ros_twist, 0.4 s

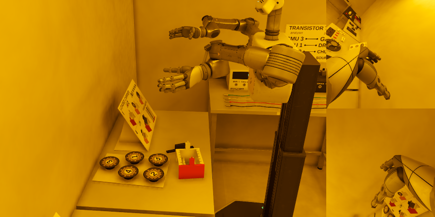R 503 -246 1419, 37 93 -7, 93 -37 4, 104, tips 9 -10 133, 25 112 135, 7 113 135, -11 113 131. L 503 433 1426, 100 -2 -4, -2 -99 11, 104, tips 9 10 133, 25 -112 135, 7 -113 135, -11 -113 131. Base. Camera 338 1588 1859, 13 -89 -44, -99 -14 -1

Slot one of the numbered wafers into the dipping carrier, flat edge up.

right_twist: {linear: {x: 0.001, y: -0.004, z: -0.001}, angular: {x: 0.00, y: 0.00, z: 0.00}}
right_gripper: {position: 0.104}
right_thumb: {thumb_x: 0.000, thumb_y: 0.000, thumb_z: 0.000}
right_index: {index_x: 0.000, index_y: 0.000, index_z: 0.000}
right_middle: {middle_x: 0.000, middle_y: 0.000, middle_z: 0.000}
right_ring: {ring_x: 0.000, ring_y: 0.000, ring_z: 0.000}
left_twist: {linear: {x: 0.001, y: -0.005, z: 0.001}, angular: {x: 0.00, y: 0.00, z: 0.00}}
left_gripper: {position: 0.104}
left_thumb: {thumb_x: 0.000, thumb_y: 0.000, thumb_z: 0.000}
left_index: {index_x: 0.000, index_y: 0.000, index_z: 0.000}
left_middle: {middle_x: 0.000, middle_y: 0.000, middle_z: 0.000}
left_ring: {ring_x: 0.000, ring_y: 0.000, ring_z: 0.000}
cmd_vel: {linear: {x: 0.152, y: -0.197}, angular: {z: -0.118}}
